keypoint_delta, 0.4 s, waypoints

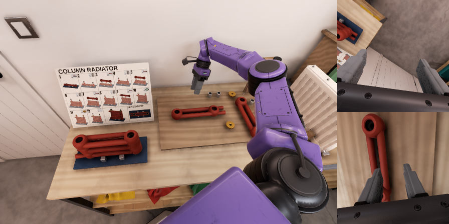R 141 567 597, -17 93 -32, -20 28 94, 40. L -540 234 74, 0 100 0, -84 0 -54, 94. Base. Head -33 52. Camera 694, 0 78 62, 100 0 0

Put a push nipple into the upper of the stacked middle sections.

R570541513586531594559498590 L500500500 B500500500 E501500
